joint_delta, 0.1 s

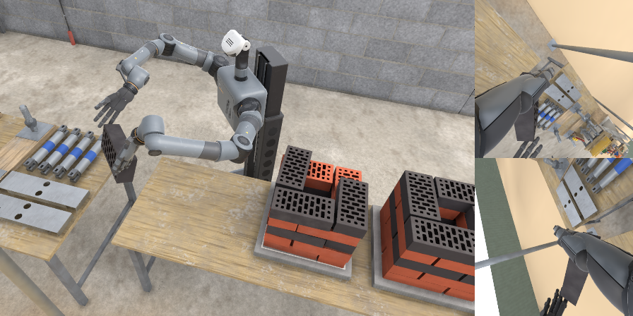R joints 106 50 -80 80 -96 29 -10, 687 114 602, 46 87 19, 61 -15 -78, 28, tips 58 103 74, 33 143 97, 6 153 102, -23 155 81. L joints 78 78 -48 63 -72 71 -38, 720 331 595, 80 -59 -10, -2 -20 98, 28, tips 58 -103 74, 33 -142 97, 6 -153 101, -23 -153 85. Torso joints 557. Base. Camera 644 1287 1455, -29 -63 -72, -92 38 5

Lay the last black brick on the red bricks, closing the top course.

R495491512508477453561499t500500500i500500500r505464535 L488501514525526467560501t500500500i500501500m500501501r504532531 B500500500
